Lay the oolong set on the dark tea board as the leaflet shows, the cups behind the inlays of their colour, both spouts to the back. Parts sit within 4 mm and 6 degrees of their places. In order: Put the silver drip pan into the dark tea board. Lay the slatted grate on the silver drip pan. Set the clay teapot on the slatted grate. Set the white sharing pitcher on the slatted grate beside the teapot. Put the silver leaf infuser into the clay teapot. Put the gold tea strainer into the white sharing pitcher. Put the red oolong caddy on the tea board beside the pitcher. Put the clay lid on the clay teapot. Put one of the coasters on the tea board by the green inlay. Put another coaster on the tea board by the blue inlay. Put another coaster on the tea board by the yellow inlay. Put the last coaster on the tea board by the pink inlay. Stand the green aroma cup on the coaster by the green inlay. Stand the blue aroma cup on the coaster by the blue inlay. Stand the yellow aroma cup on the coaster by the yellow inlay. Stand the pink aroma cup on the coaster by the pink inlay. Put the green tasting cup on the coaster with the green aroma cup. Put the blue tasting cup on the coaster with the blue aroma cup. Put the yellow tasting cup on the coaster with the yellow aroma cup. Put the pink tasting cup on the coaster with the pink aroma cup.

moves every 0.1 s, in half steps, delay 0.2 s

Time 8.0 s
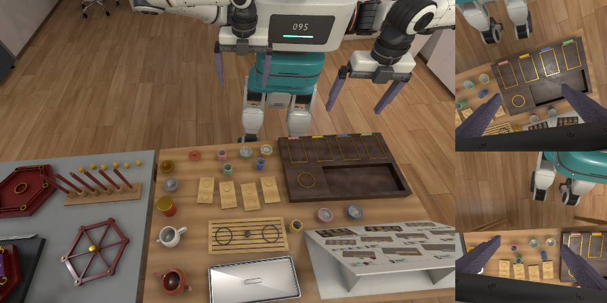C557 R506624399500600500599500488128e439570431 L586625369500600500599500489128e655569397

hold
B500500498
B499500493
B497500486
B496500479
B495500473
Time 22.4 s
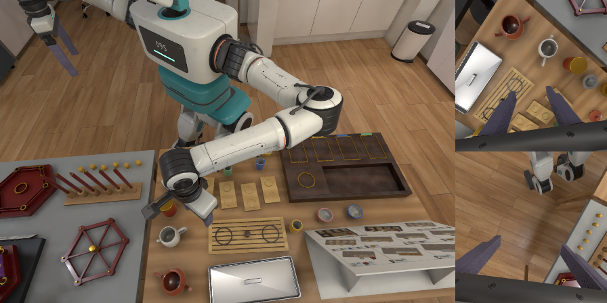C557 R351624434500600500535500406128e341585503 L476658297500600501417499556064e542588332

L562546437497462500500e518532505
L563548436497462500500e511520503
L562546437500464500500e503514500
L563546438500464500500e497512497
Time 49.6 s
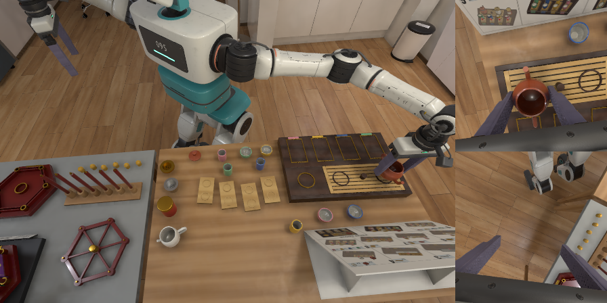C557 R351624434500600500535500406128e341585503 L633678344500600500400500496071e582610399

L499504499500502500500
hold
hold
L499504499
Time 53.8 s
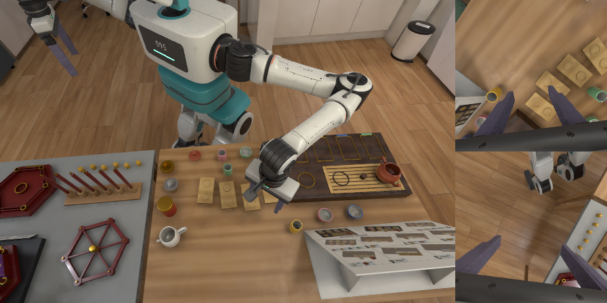C557 R351624434500600500535500406128e341585503 L516668312500600500421500561072e573604360

L398502470499516501500
L398502473500516500500
L399502475500518500500
L400502472500518503500
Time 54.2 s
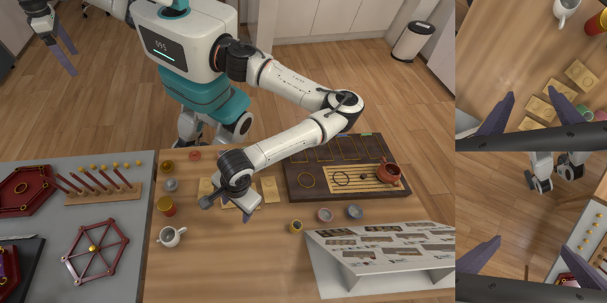C557 R351624434500600500535500406128e341585503 L493668306501600500430500571072e558602342

L400502472500516503500
L398502473499516501500e412494450
L398504473499518501500e410490457
L400508472499518501500
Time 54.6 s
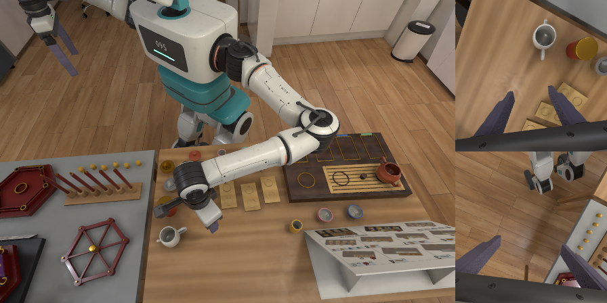C557 R351624434500600500535500406128e341585503 L473669301500600501438499579072e544602331

L404512473499516501500
L420522480499514501500
L441530483499510501500
L467530490
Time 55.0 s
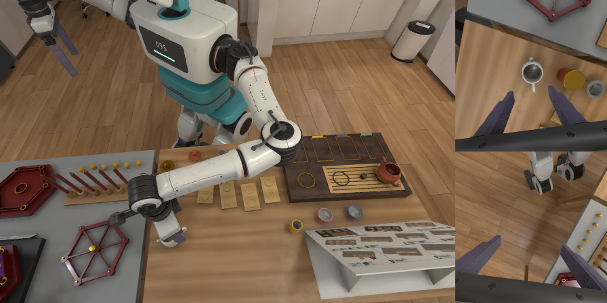C557 R351624434500600500535500406128e341585503 L451671295500600501449499586072e523601323

L485524495499502501500
L497514497
L501504499
hold
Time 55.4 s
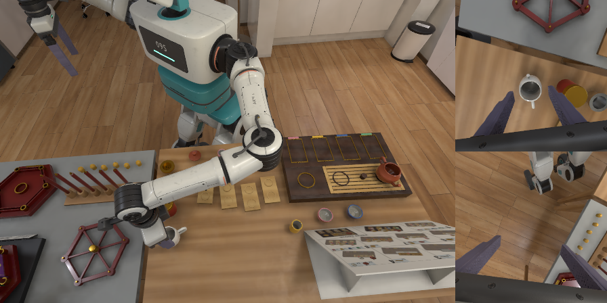C557 R351624434500600500535500406128e341585503 L445677293500600501452500588072e514604321

hold
L499514499
L499530499499500501500
L500540500
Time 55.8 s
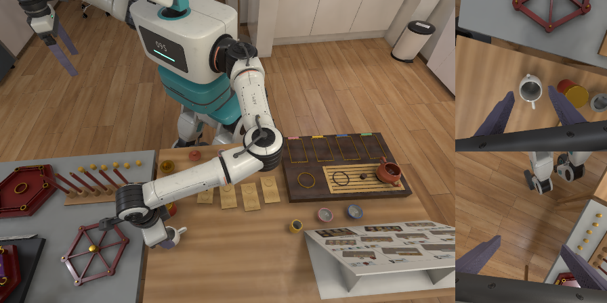C557 R351624434500600500535500406128e341585503 L445678293500600500452500588072e514604321

L501542499
L501542499
L500540500500500500460
L499528501500500500460
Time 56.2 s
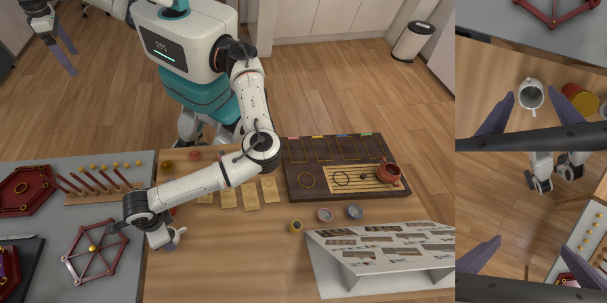C557 R351624434500600500535500406128e341585503 L445688293500600500452500588072e513608321

L499516501500500500460
L500506500
L500502500500500500460
L500502500500500500490
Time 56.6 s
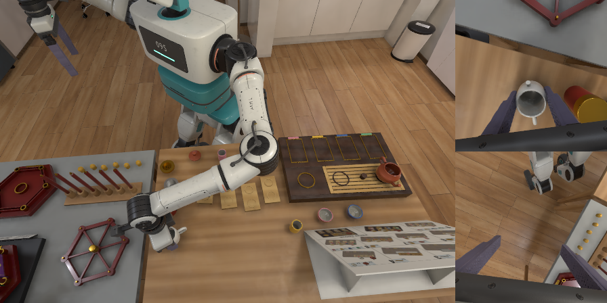C557 R351624434500600500535500406128e341585503 L445692293500600500452500588057e513609321

L500502500500500500490
L501502499500500500490
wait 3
L503486500
L511470503500498500500
L535458512500492500500
L564458521500486500500
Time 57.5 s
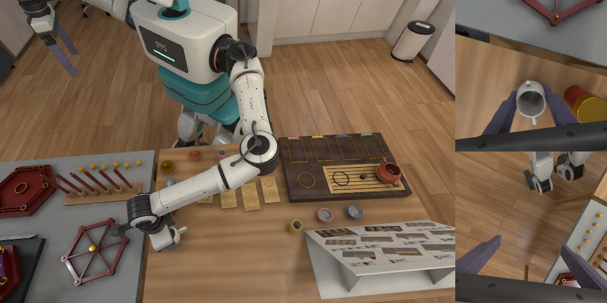C557 R351624434500600500535500406128e341585503 L445690293500600500452500588057e514608321

L586468528500482500500
L596482532501480499500
L600488534503478500500
L600488534503478500500
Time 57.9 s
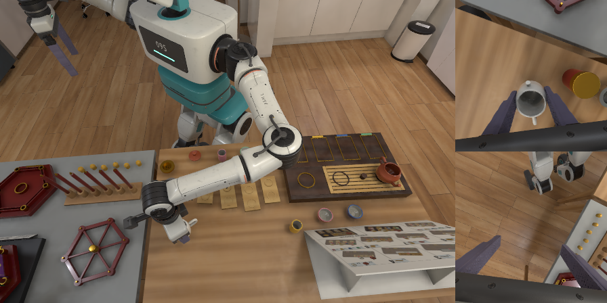C557 R351624434500600500535500406128e341585503 L460682298500600499443501582057e533605326

L600490534501478499500
L600492534501478499500
L600492534501480499500
L600490534501480499500
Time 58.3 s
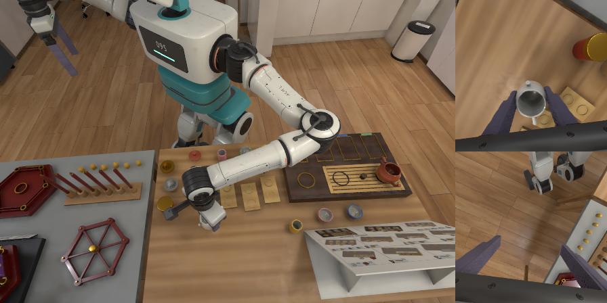C557 R351624434500600500535500406128e341585503 L483680305499600499430501571057e554604338

L599490532501478499500
Re500500500 L599490532501478499500e562502584
L599490532501478499500
L599490532501478499500
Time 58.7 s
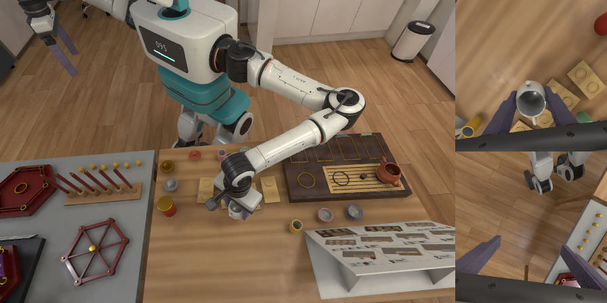C557 R351624434500600500535500406128e341585503 L505678312500600499419500558057e570603356

L600490534501480499500
L599490532500480500500e531500595
L600490531500478500500e523502592
L600490531501478499500e516502587
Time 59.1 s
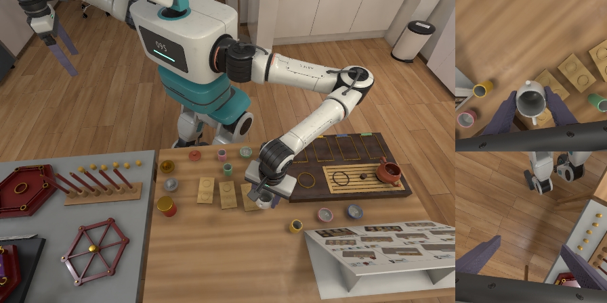C557 R351624434500600500535500406128e341585503 L527675320500600499410500544057e580603378

L599490532501480499500e511500584
L599490532501480499500e506500578
L599490532501478499500e502498574
L599490532501478499500e498496564
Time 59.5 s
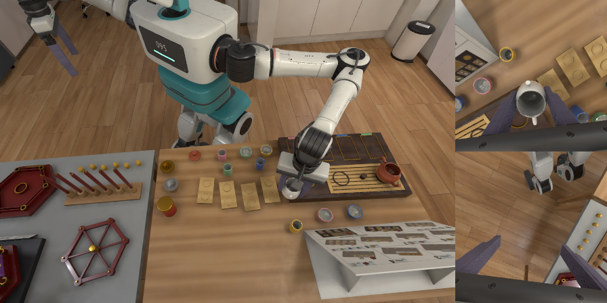C557 R351624434500600500535500406128e341586503 L550673327499600499404500529057e582604397

L600490531500478497500e495498558
L600492531499478499500e494496551
L599500532500480500500e493498541
L593510532501480499500e494502529
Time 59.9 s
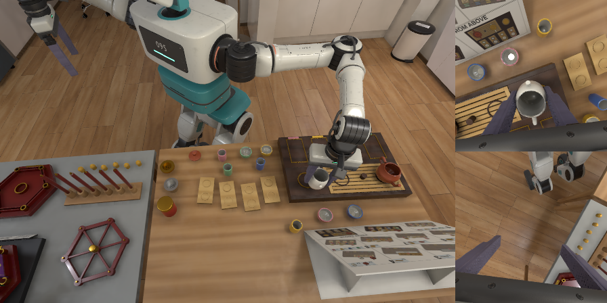C557 R351624434500600500535500406128e341585503 L572671334500600499401500512057e581603411

L576522526500482497500e495508521
L559530517500488497500
L536530511500494497500
L514522504500496500500
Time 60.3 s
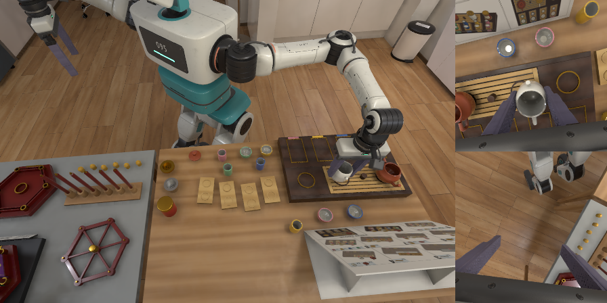C557 R351624434500600500535500406128e341585503 L591674341500600500400500498057e580605415

L504510502
hold
hold
hold
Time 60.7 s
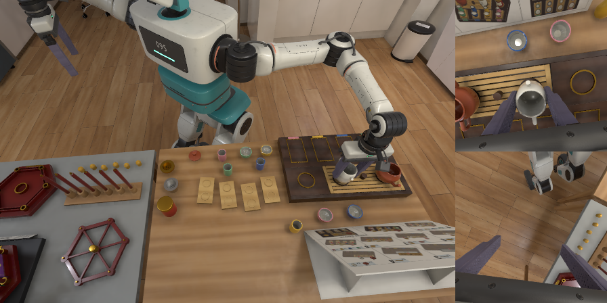C557 R351624434500600500535500406128e341585503 L594678342500600500400500495057e580606416

L499508499
L499514499499502499500
L500514500
L500510500500500500512
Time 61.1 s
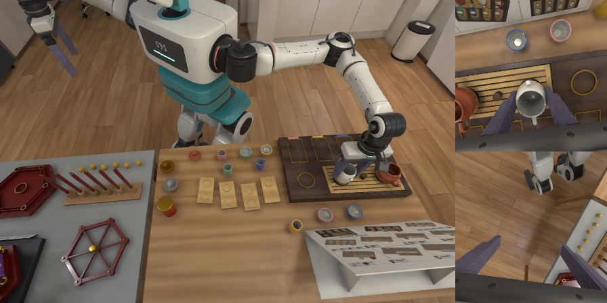C557 R351624434500600500535500406128e341585503 L594680342500600500400500496057e580606416

L500506500
hold
L500502500
hold
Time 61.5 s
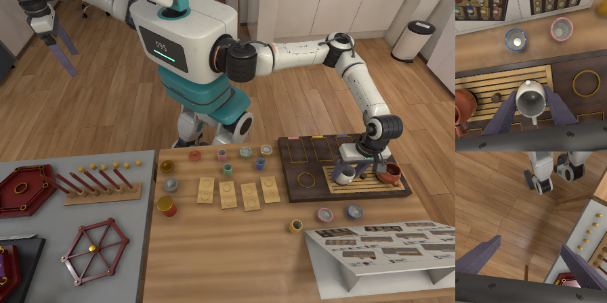C557 R351624434500600500535500406128e341585503 L594682342500600500400500496058e580606415

hold
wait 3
L500484500
L500464500e500490503
L499442501e500486503
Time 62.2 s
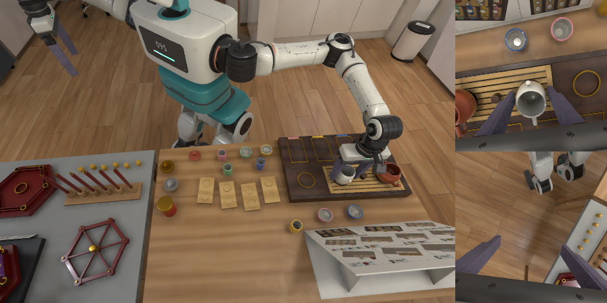C557 R351624434500600500535500406128e341585503 L594680342500600499400500496069e580606416

L492428500e501478501
L465434494
L435452491
L414472488
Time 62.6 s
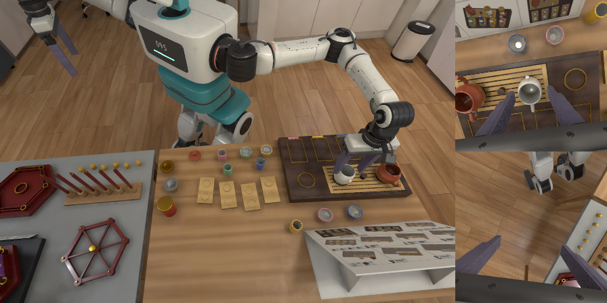C557 R351624434500600500535500406128e341585503 L591666341500600499400500496069e580602416

L403488487e502494482
L397500484e506504476
L396508486e506502468
L396512486e507502456
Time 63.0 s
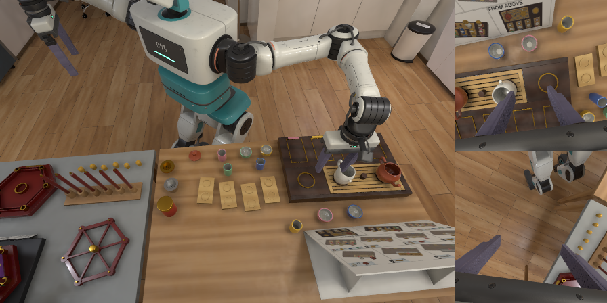C557 R351624434500600500535500406128e341586503 L570663338501600499400501496069e581600413

L396512486
L396512486
L397512490
L397512490e499502423
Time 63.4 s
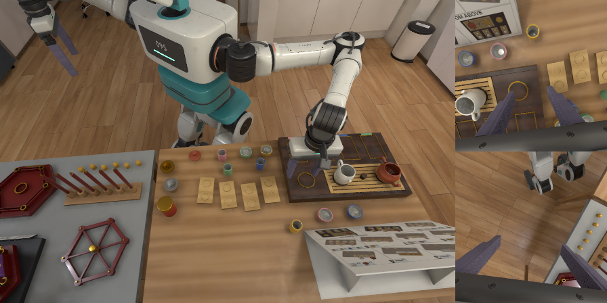C557 R351624434500600500535500406128e341585503 L547665335501600499400501496069e582600401

L397512490e493508415
L397512493e487504407
L395510497e477504400
L395510500e469508396
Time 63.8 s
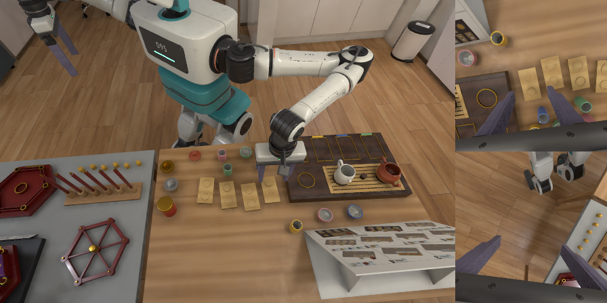C557 R351624434500600500535500406128e341586503 L523668333501600500400501496069e580600382

L395512500
L397512501
L398512506
L396510507
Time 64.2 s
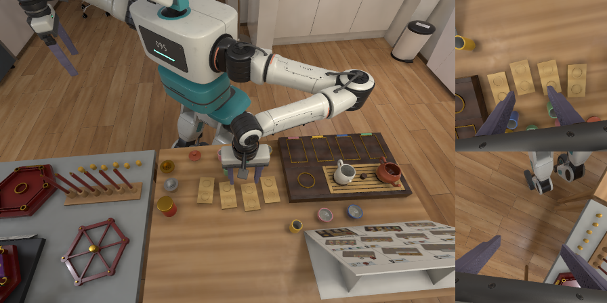C557 R351624434500600500535500406128e341585503 L500671333501600500400501496069e571602357

L395510508
L395510508
L396512510
L397512511
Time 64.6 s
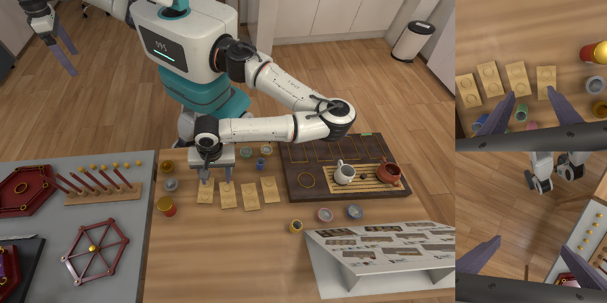C557 R351624434500600500535500406128e341585503 L476673335501600500400501496069e551605336

L397512511e395512449
L397512511e396504459
L402516510e401512470
L419524508e417518483
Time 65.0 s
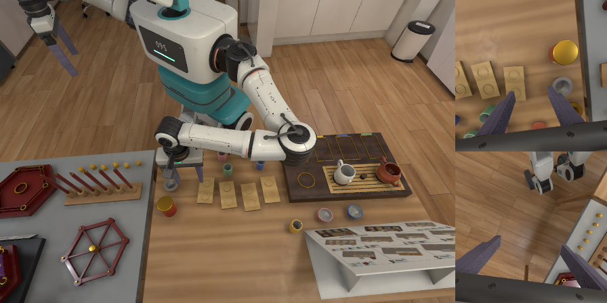C557 R351624434500600500535500406128e341585503 L453676338501600500400501496069e527607324

L439532506e441518491
L466530504e468512497
L484522501
L496512498
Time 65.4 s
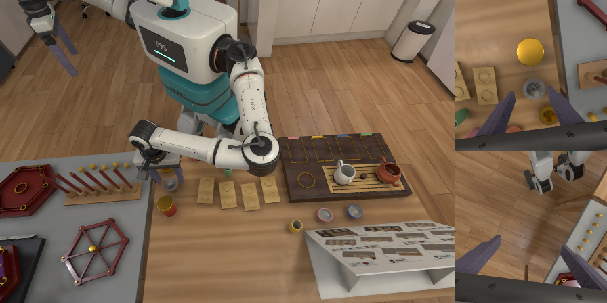C557 R351624434500600500535500406128e341585503 L439682339501600500400501496069e512611321

hold
hold
hold
L501512501
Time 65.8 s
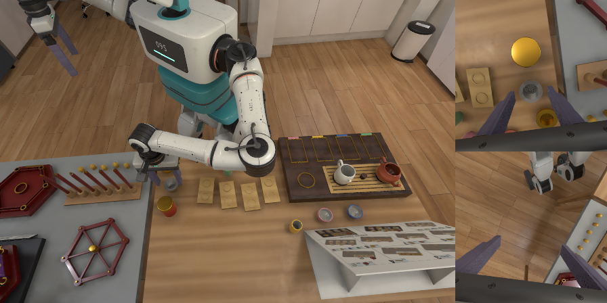C557 R351624434500600500535500406128e341585503 L439684339500600500400500496069e512611321

L501522501
L501518499
L500510497501500501460
L500510500501500501460
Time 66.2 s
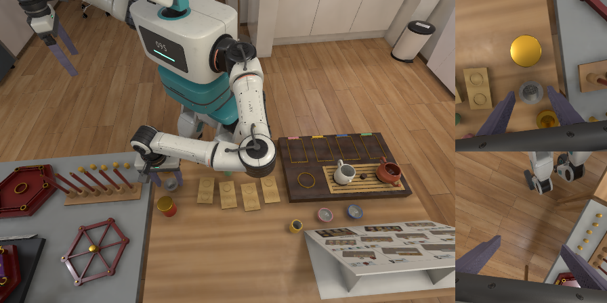C557 R351624434500600500535500406128e341585503 L439687339500600500400500496069e512613321

L500510500500500500460
L500506500500500500460
L500504500500500500490
L500504500500500500490
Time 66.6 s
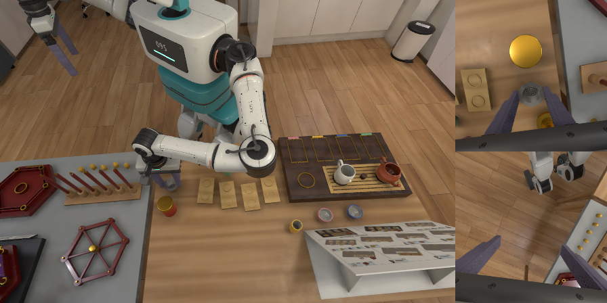C557 R351624434500600500535500406128e341585503 L439688339500600500400500496052e512613321

L500504500500500500490
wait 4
L503488500
L510472499
L537458496
L568458495
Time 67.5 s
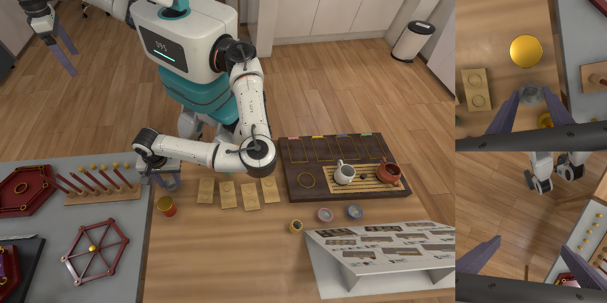C557 R351624434500600500535500406128e341585503 L440686339500600500400500496052e513612321

L590466492
L601478493
L604482493
L605482492
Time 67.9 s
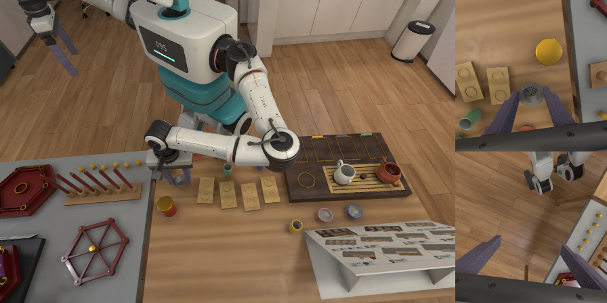C557 R351624434500600500535500406128e341585503 L456678338499600500400499496052e534608326

L607482493
L605484492
L605484492
L605482492
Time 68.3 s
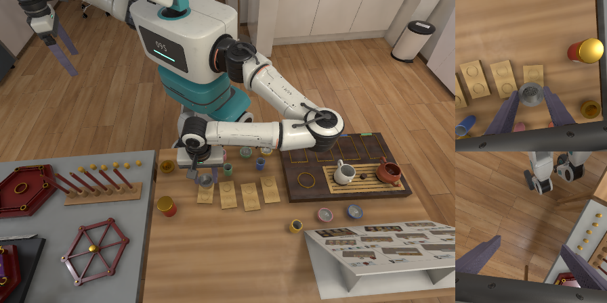C557 R351624434500600500535500406128e341585503 L479674336499600500400499496052e558604342

L605482495e572488602
L605484495e561494607
L604484496e551498608
L606482496
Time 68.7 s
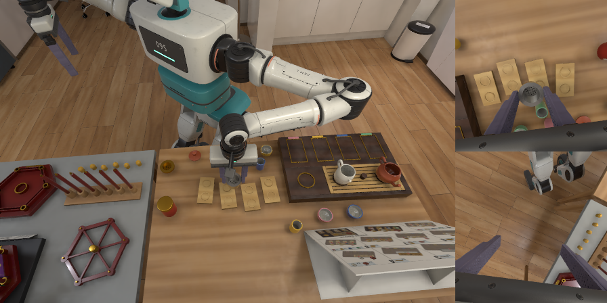C557 R351624434500600500535500406128e341586503 L503670334499600500400499496052e575601365

L605482497
L606482499
L605482500
L603484502e506506575
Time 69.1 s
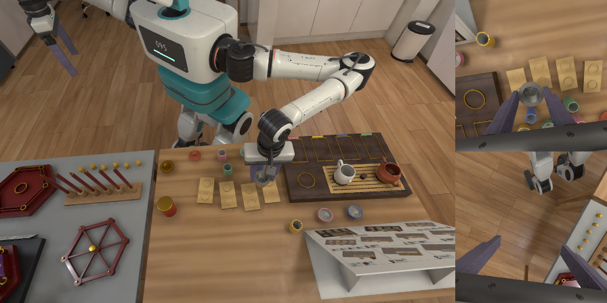C557 R351624434500600500535500406128e341585503 L527666334499600500400499496052e582600389

L605484503
L606482505
L606482507
L604482509e496500541
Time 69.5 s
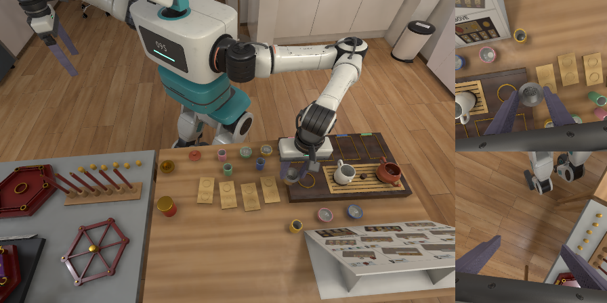C557 R351624434500600500535500406128e341585503 L547663334499600500400499496052e582601401

L604482509e496500528
L604486509e496496520
L606486510e498498513
L606486510e500498506
